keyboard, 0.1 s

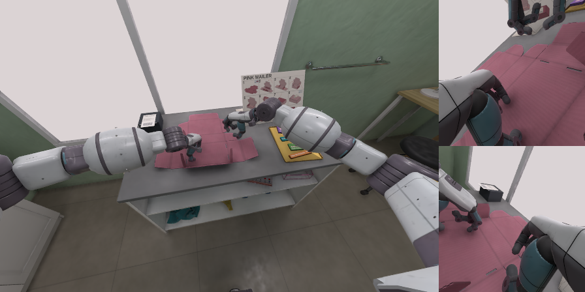R 64 552 578, -21 98 -3, -69 -13 71, 13, tips 24 34 133, 26 80 135, 8 54 93. L -125 622 495, 0 100 0, -22 0 -97, 38, tips 22 -18 143, 22 -99 145, 8 -54 93. Base. Head -8 49. Camera 636, 0 75 66, 100 0 0

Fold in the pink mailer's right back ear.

R> d6 f6 w11 i2 q3 l1 x4 thumb -1 -1 1 index -1 4 2 middle 0 0 1 L> x2
